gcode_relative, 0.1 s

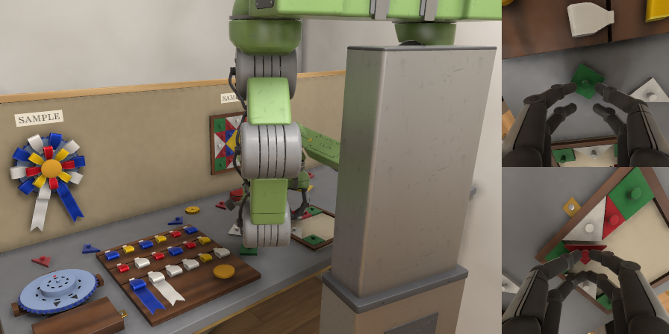R 395 -69 906, 0 0 -100, -47 -88 0, 8, tips 18 -12 146, 18 12 146, -18 7 146, -18 -4 146. L 306 111 894, 0 0 -100, 100 7 0, 25, tips 19 21 147, 18 -21 146, -18 -21 146, -18 20 147. Base. Camera -634 553 1452, 86 -40 -31, -41 -91 0

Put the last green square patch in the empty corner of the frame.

T1 G91 G1 X0.4 Y0.9 Z-5.2 A0.0 B0.0 C0.0 S0.0
T2 G91 G1 X-0.2 Y-0.1 Z-3.6 A0.0 B0.0 C0.0 S17.0
T2 M100 (thumb) 0.0 -2.6 0.0
T2 M100 (index) 0.0 2.2 0.0
T2 M100 (middle) 0.0 2.5 0.0
T2 M100 (ring) 0.0 -2.8 0.0
